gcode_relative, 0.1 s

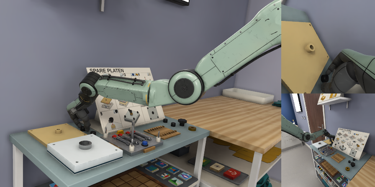R 791 211 20, 12 -40 -91, 98 20 4, 16, tips 18 31 149, 20 78 151, 8 54 77, -13 52 68. Base. Camera -92 691 377, 73 -66 -19, -65 -75 9

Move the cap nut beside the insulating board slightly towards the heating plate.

G91 G1 X0.0 Y0.0 Z0.0 A0.0 B0.0 C0.0 S22.0
M100 (index) -0.6 -0.3 -1.1
M100 (middle) 0.0 2.0 3.3
M100 (ring) 0.0 -0.5 2.7
